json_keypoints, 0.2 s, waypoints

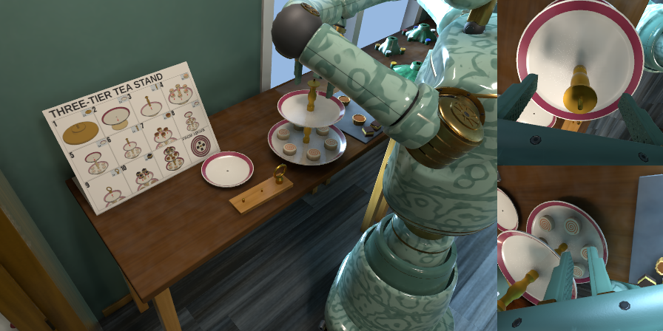R 449 -174 199, 7 41 -91, -16 -89 -42, 19. L 412 -24 239, 0 0 -100, -97 25 0, 100. Base. Camera 119 848 752, 37 -64 -67, -87 -50 0
{"right": {"points": [440.3, -224.1, 307.6, 451.9, -157.2, 206.8, 445.7, -191.6, 190.6]}, "left": {"points": [412.2, -24.5, 359.3, 353.6, -9.4, 239.6, 469.8, -39.3, 239.0]}, "base": [0.0, 0.0, 0.000]}

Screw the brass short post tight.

{"right": {"points": [440.3, -224.0, 307.6, 452.0, -157.1, 206.8, 445.8, -191.5, 190.7]}, "left": {"points": [412.0, -24.9, 359.8, 353.4, -40.0, 240.1, 469.5, -9.9, 239.5]}, "base": [-0.1, 0.1, 0.000]}
